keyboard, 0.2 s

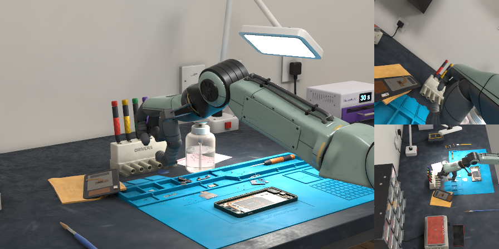R -68 343 1200, -22 93 31, -54 -38 75, 21, tips 23 28 128, 23 84 130, 8 52 89, -13 49 80. Camera 400, 0 23 97, 100 0 0

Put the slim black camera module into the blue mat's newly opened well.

> d5 s1 i1 q2 l1 x1
